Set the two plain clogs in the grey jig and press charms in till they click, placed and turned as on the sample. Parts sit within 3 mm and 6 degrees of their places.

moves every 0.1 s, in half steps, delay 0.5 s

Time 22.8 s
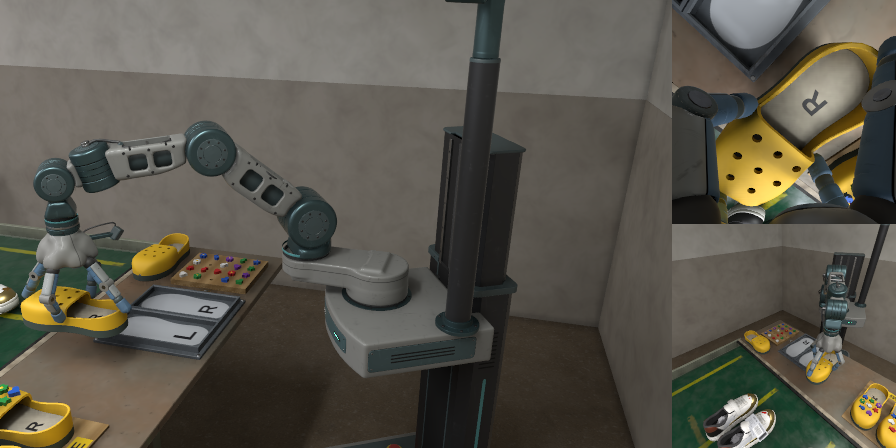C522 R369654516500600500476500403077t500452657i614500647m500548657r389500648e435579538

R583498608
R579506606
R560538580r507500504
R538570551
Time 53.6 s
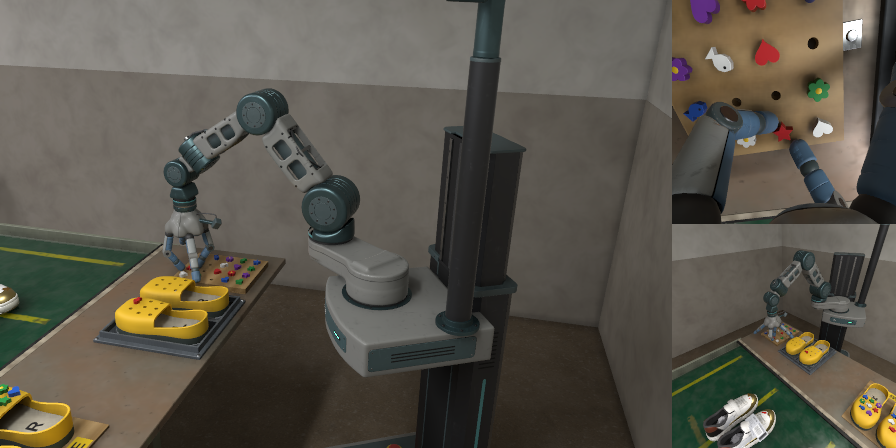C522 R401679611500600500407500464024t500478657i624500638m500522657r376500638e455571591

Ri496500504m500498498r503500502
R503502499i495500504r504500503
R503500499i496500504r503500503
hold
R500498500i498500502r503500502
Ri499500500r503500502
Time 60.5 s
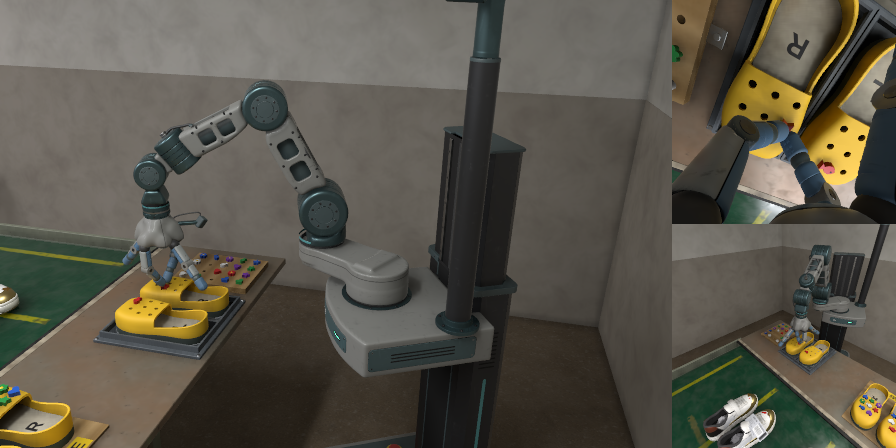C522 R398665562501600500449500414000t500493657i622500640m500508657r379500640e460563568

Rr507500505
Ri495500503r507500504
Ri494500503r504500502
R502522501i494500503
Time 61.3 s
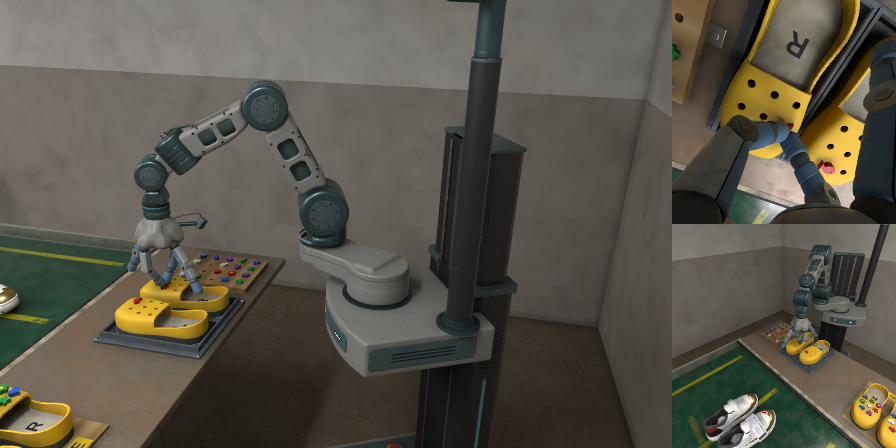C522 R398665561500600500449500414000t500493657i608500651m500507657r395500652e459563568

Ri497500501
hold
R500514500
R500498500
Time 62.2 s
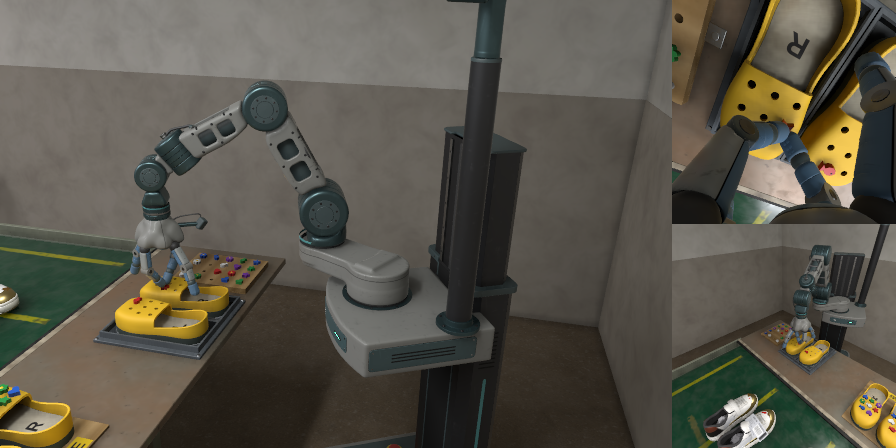C522 R398665562500600500449500414000t500494657i597500656m500508657r402500656e459563568

R552500622500524500500i511500491m500507501r490500492
R552502622500526500500
R551502621500526500500
R551502621501524498500
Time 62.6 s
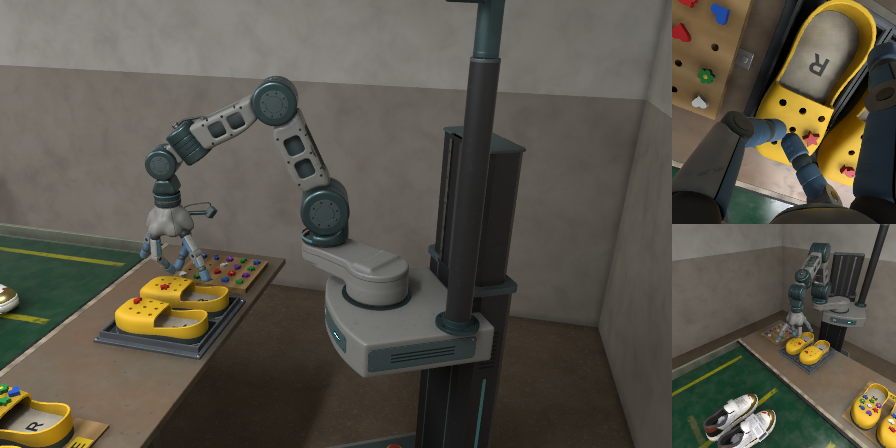C522 R403661574500600500443500418006t500487657i610500649m500512656r389500648e465561573

R551502621501522498500i501500499
R544524602500520500500
R530558572502516501500
R516574539503510499500
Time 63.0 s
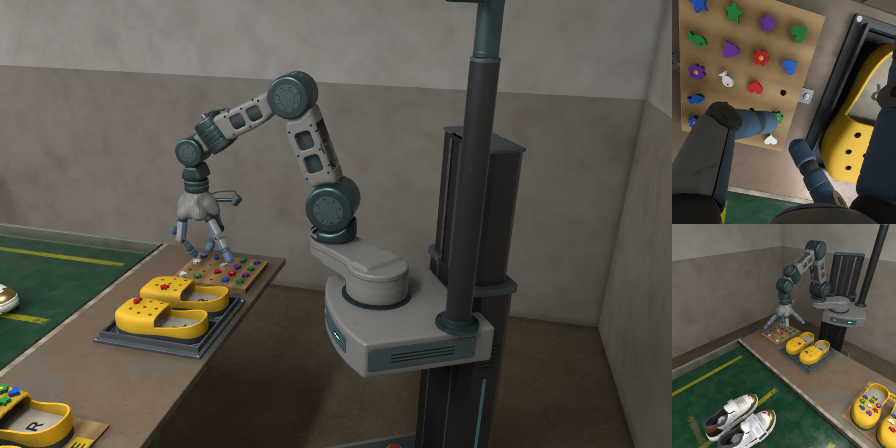C522 R415661603500600499427499431024t500478657i623500639m500521657r376500638e476560586

R506562513
R502536501
R499514497
hold
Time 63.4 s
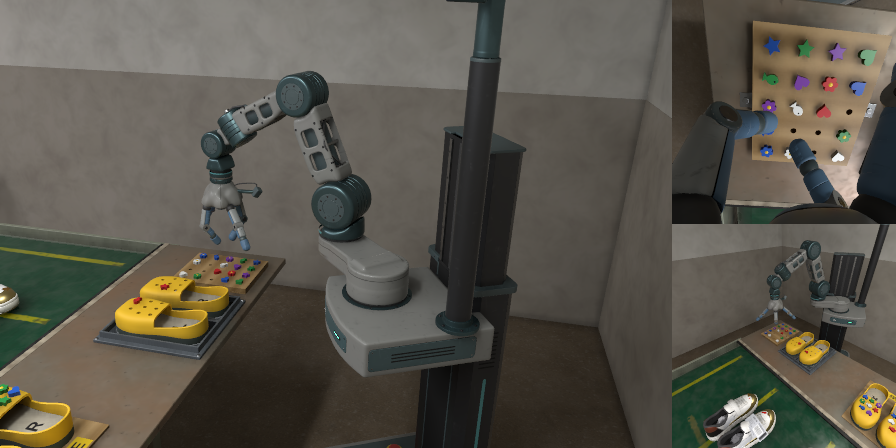C522 R424665623500600499419499442024t500478657i624500638m500521658r376500638e478561593

hold
R500500500
R500504500
R500512500e499508509
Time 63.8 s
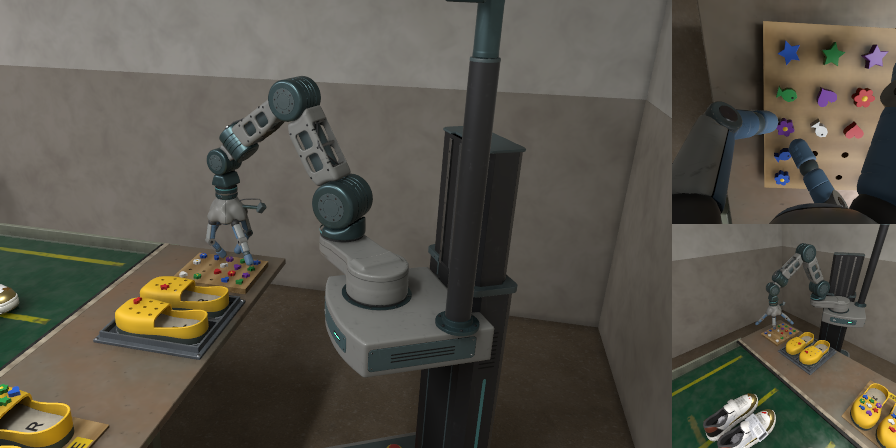C522 R425676626501600500417500444024t500478657i624500638m500521658r376500638e474565598

R500516500
R500516500
R498510499
R500504500
Rt500504500m500496500
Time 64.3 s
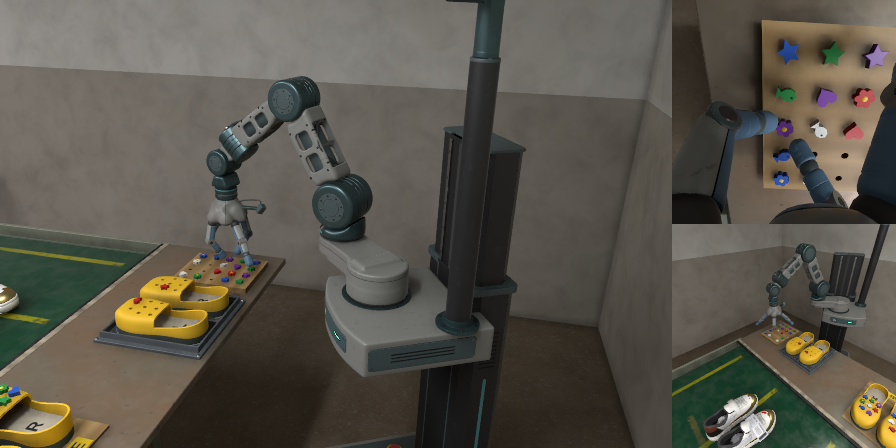C522 R425676626500600500417500444024t500478657i624500638m500521658r376500638e473565598

hold
hold
Rt500504500m500496500
Rt500502500m500498500
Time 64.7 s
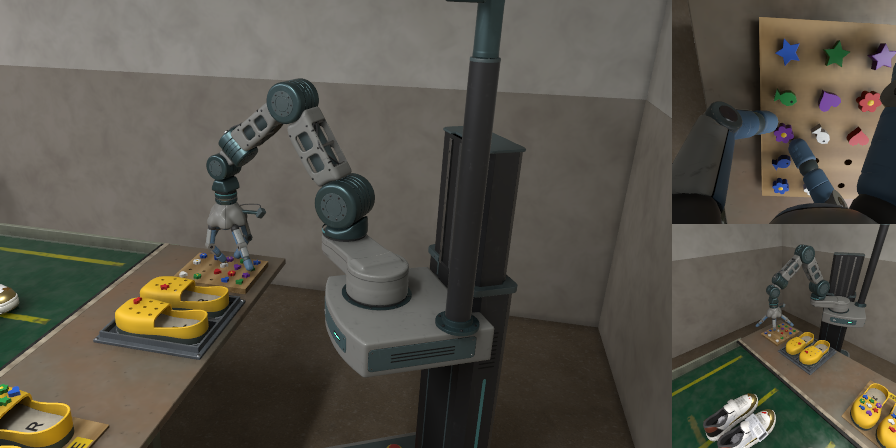C522 R425679626500600500417500444023t500478657i624500638m500520657r376500638e472566599

Rt500501500i498500502m500498499r501500501
Rt500500499i497500503r502500502
Ri496500504r503500503
R502500501t500501500i496500504m500497499
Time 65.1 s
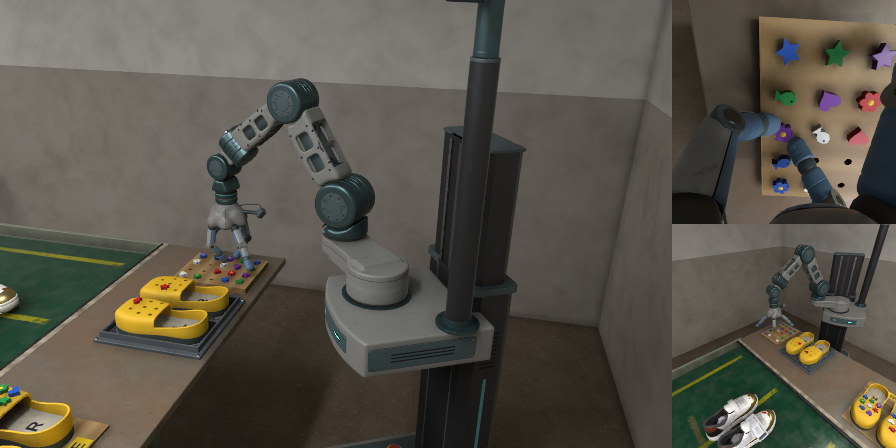C522 R425679626500600500417500444016t500482657i624500638m500517658r376500638e472566600

hold
Ri499500500r501500501
Rt500501499
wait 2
R498500499
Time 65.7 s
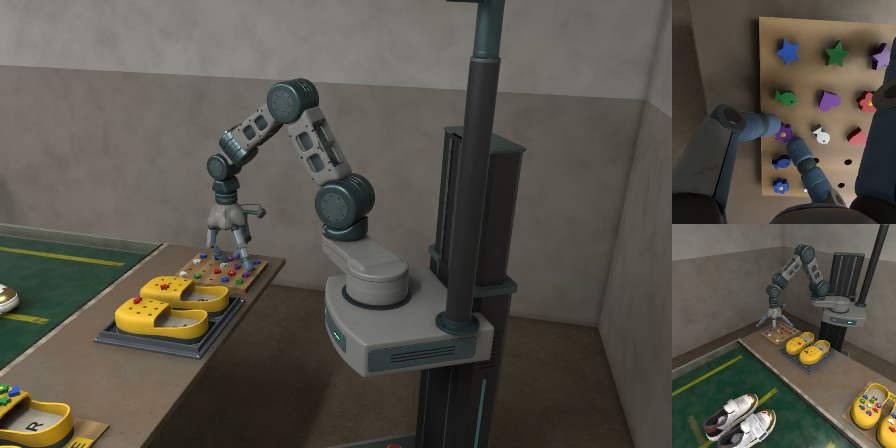C522 R425679626500600500417500444016t500482657i620500641m500517657r378500640e473566600

hold
R498502499
hold
hold
R500500500
hold
hold
R499500497
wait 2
R500502500
hold
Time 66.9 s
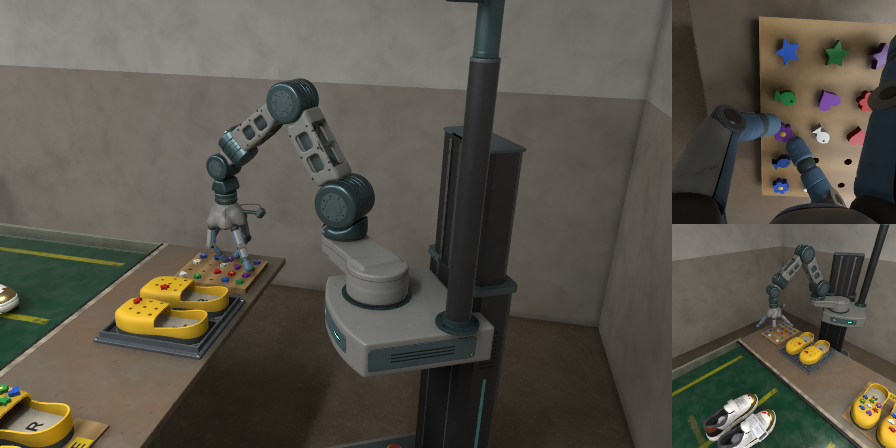C522 R425679626500600500417500444015t500482657i620500642m500516657r379500641e472566599

R500500500
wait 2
R500498500
R500496500
R500494500
R499494502
R499492502
R500488500
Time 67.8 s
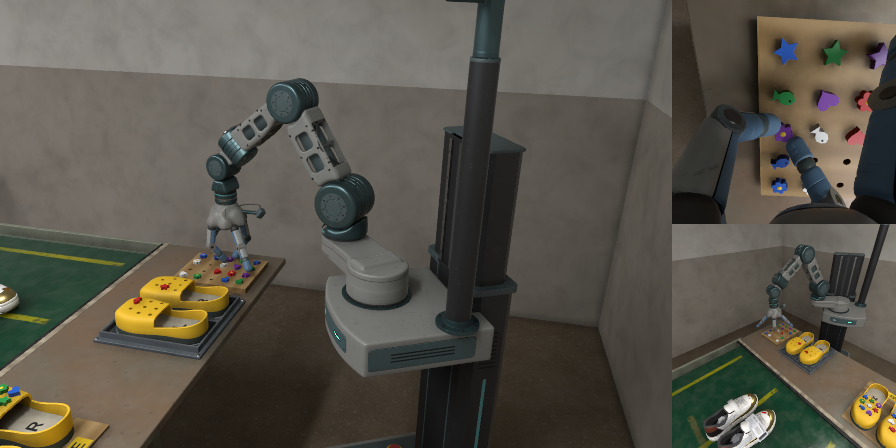C522 R425679625500600500417500444015t500482657i620500642m500516657r379500641e472566599

R501470498
R499452494500498500500
R492426476500490500500
R483414446500480500500
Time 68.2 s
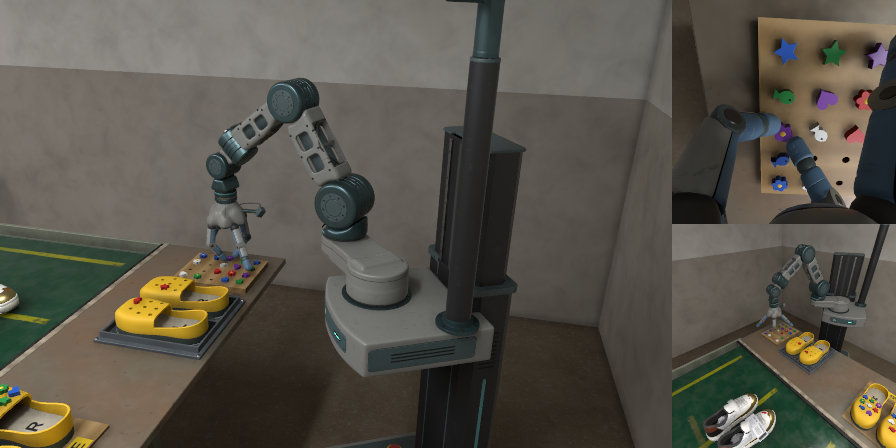C522 R425678626500600500417500444015t500482657i620500642m500516657r379500641e473566599

R470440407498468499500
R462478375498458499500
R457500360498452499500
R459502357500452500500
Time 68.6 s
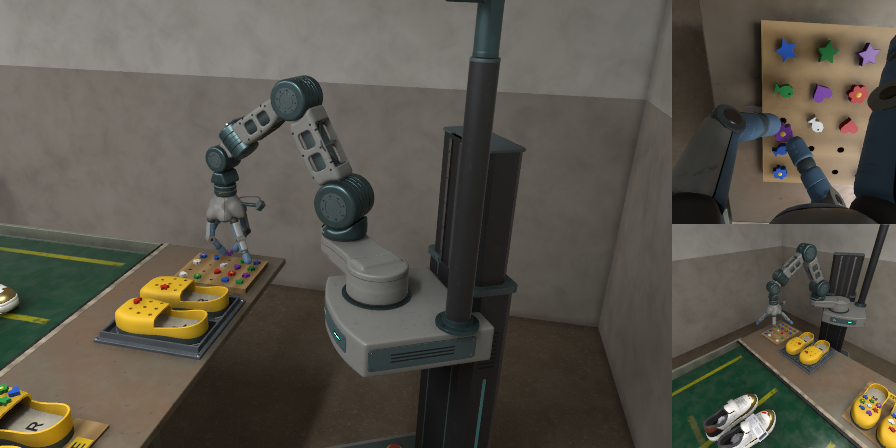C522 R425672625500600500417500444015t500482657i620500642m500516657r379500641e476564597

R458500359500452500500
R457500360498454499500
R458500366498458499500
R464504379500466500500
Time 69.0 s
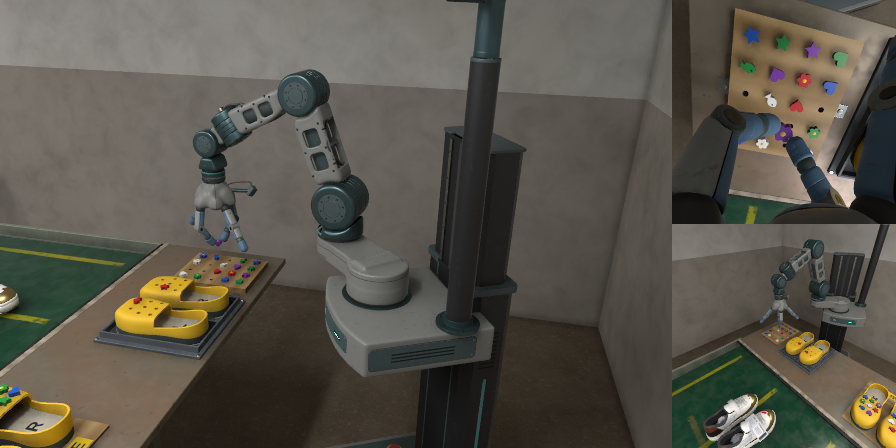C522 R418660604500600500435500424015t500482657i620500642m500516657r379500641e478559585

R477518418499480502500
R489530462499492502500
R497522491
hold
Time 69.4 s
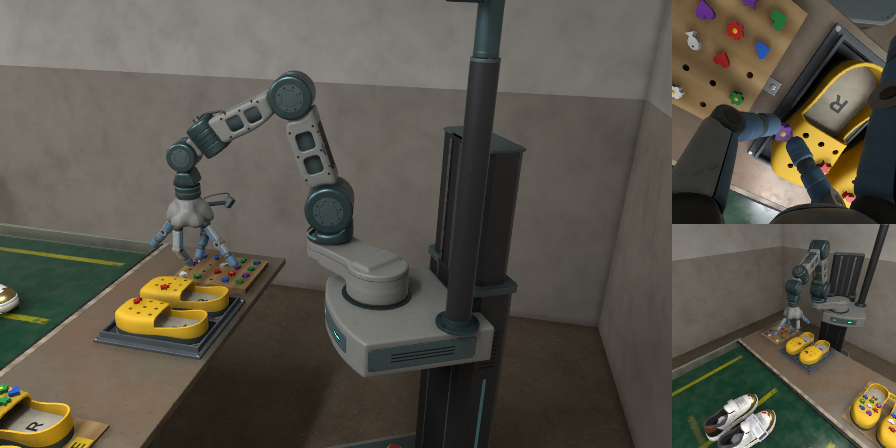C522 R410660578500600500461500408015t500482657i620500642m500516657r379500641e473559576

hold
hold
hold
hold
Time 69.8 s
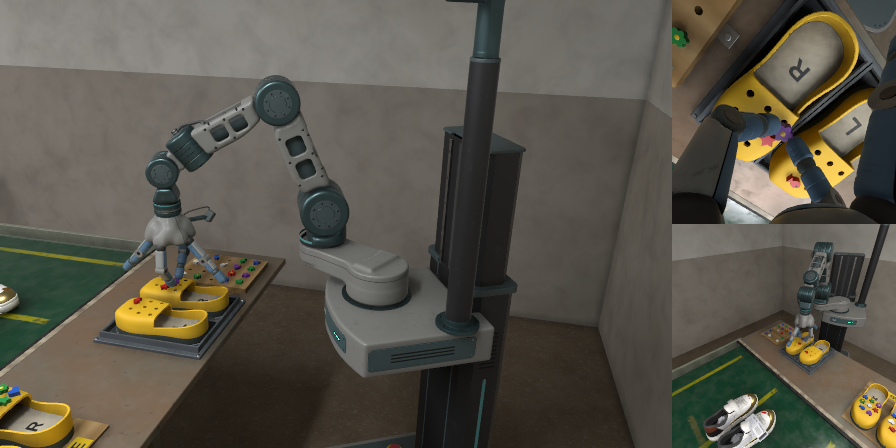C522 R405663559500600500477500403015t500482657i620500642m500516657r379500641e466561568

R502502501
R503502502
R502502501
R500502500
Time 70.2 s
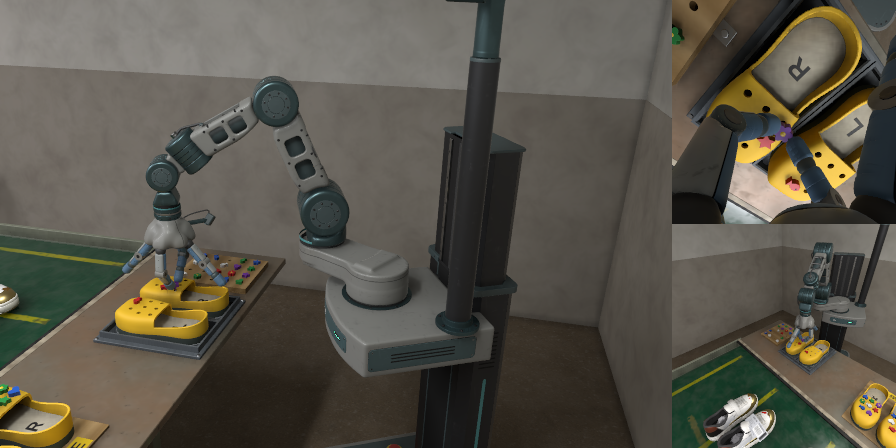C522 R405664559500600500477500403015t500482657i620500642m500516657r379500641e465561568

R500506500
R500506500
R500506500
R500506500t500501500m500498499
Rm500499500
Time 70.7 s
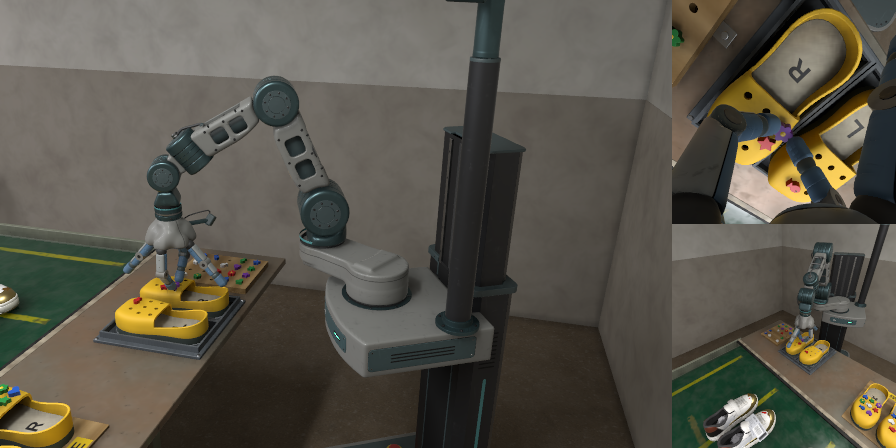C522 R405665560500600500477500403015t500482657i620500642m500516657r379500641e465561568

Rt500499500m500501500
R500496500t500498500m500502500
R500492500t500499500m500501500
R499488502t500497500m500504500
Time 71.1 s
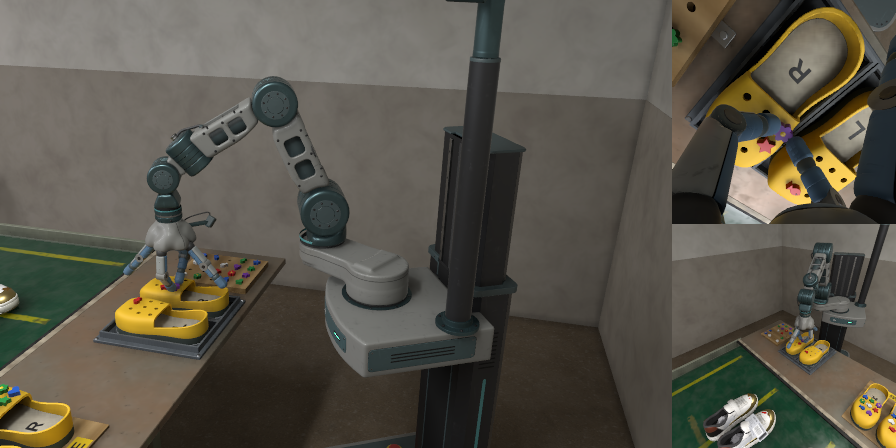C522 R405666560500600500477500403015t500482657i620500642m500516657r379500641e465561568

R501488503t500498500i502500498r498500498
R501492503i503500497
Ri504500497r497500497
Rm500501500
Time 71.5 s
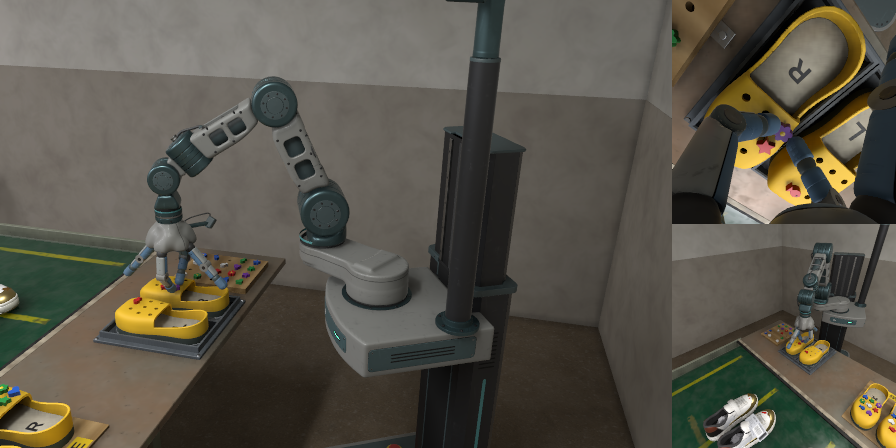C522 R405666560500600500477500403017t500481657i620500642m500517657r379500641e465561568

Ri502500498
Rt500504500m500495500r499500499
Rm500495500
Rt500504500m500495500
